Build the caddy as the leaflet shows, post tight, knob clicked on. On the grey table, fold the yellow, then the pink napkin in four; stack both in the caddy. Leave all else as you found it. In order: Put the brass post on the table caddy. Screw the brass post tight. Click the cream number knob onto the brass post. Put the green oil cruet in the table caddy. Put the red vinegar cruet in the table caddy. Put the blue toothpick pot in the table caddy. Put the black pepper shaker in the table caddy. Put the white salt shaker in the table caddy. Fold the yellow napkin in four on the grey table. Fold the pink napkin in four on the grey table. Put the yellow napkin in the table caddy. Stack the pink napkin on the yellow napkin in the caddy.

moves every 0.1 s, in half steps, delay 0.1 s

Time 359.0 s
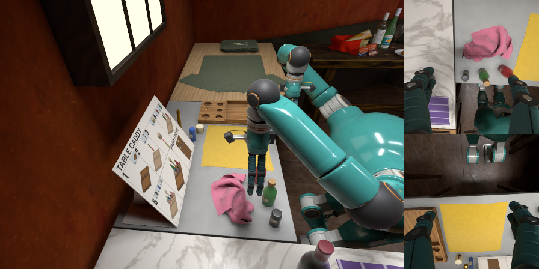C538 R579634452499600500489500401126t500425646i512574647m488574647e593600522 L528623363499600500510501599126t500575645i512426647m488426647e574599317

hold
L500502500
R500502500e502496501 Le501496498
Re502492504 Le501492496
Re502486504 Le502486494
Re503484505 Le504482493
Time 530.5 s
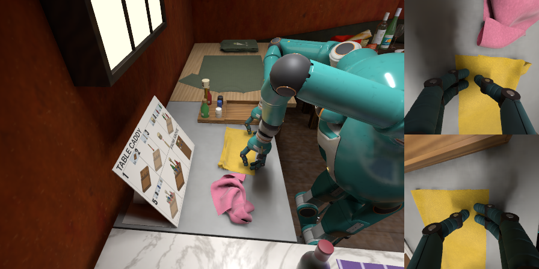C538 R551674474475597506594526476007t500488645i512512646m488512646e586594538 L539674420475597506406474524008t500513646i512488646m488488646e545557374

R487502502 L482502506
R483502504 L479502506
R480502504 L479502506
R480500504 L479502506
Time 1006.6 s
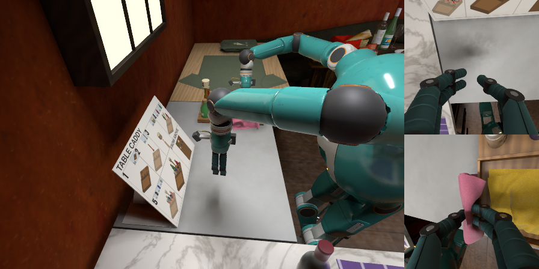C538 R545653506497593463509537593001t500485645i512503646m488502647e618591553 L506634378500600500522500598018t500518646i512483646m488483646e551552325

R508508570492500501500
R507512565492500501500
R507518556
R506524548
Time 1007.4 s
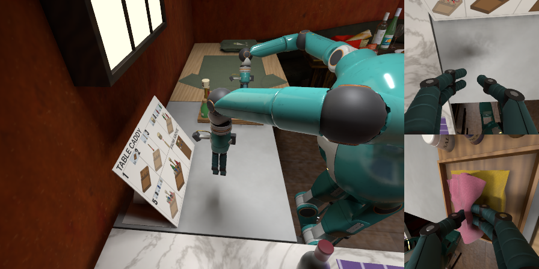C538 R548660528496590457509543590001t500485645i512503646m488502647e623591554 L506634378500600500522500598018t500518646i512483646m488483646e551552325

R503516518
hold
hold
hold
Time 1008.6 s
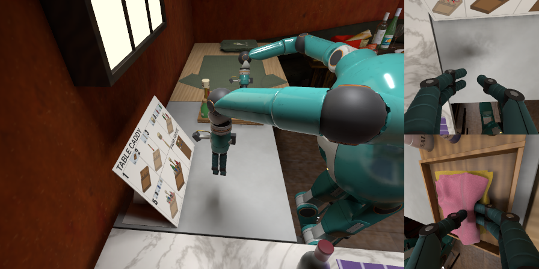C538 R548666534496590457509543590014t500483645i512514646m488514646e623594554 L506634378500600500522500598018t500518646i512483646m488483646e551552325

Ri500501500m500501500
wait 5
R500498506
R502490513
R502472523
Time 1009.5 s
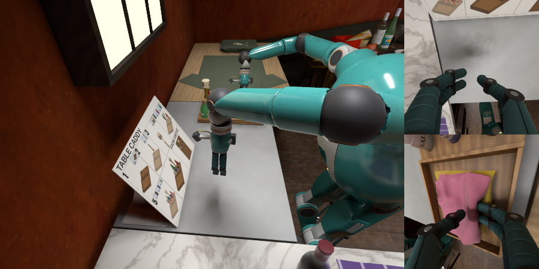C538 R548665535496590458509543590020t500481646i512518647m488518647e623594554 L506634378501600500522500598018t500518646i512483646m488483646e551552325

R504450530e504468501
R503422518e507450501
R502404501503500500500
R499412486511500499500
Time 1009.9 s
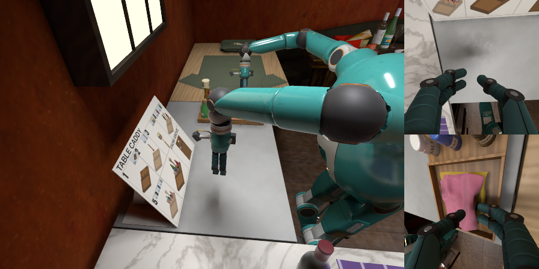C538 R549655540496590458509543590020t500481646i512518647m488518647e624587554 L506634379500600500522500598018t500518646i512483646m488483646e551552325

R495426475521500497500
R498442466530500496500
R497452461535498496500
R496456459535498496500
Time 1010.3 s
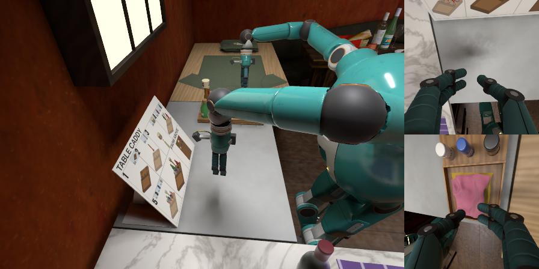C538 R549638535497596471510529595020t500481646i512518647m488518647e625578553 L506634378501600500522500598018t500518646i512483646m488483646e551552325

R495460464535500496500
R496468470528500498500
R497478479520500499500
R501488490510500498500
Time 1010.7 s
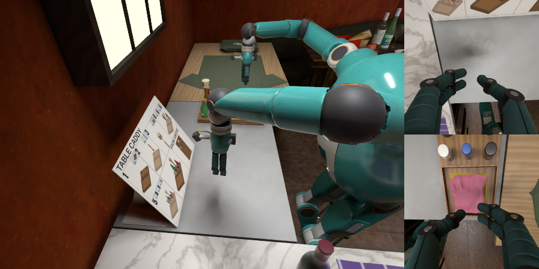C538 R548630528499600496509504599020t500481646i512518647m488518647e619578552 L506634378501600500522500598018t500518646i512483646m488483646e551552325

R500496497
hold
hold
hold
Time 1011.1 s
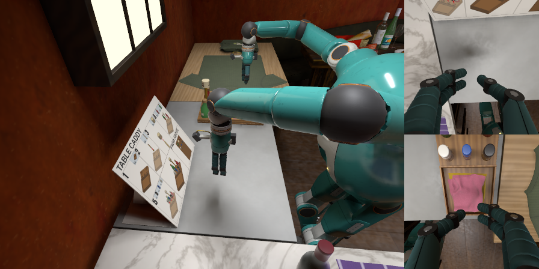C538 R547628527500600500510500600020t500481646i512518647m488518647e617578552 L506634379501600500522500598018t500518646i512483646m488483646e551552325

hold
hold
hold
hold
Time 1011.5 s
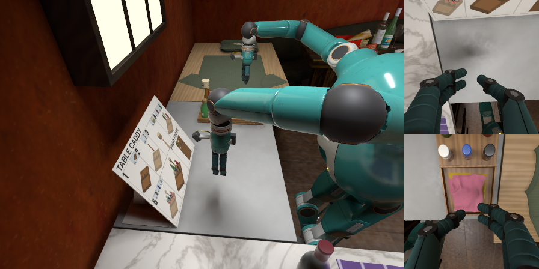C538 R547628527500600500510500600020t500481646i512518647m488518647e617578552 L506634378501600500522500598018t500518646i512483646m488483646e551552325

hold
hold
hold
hold
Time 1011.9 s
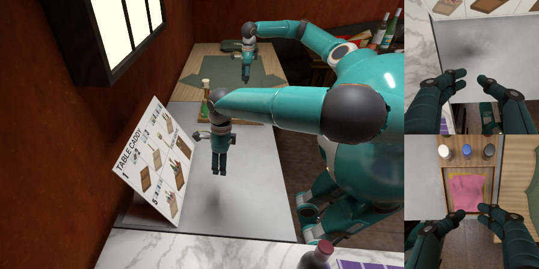C538 R547628527500600500510500600020t500481646i512518647m488518647e617578552 L506634378501600500522500598018t500518646i512483646m488483646e551552325

done
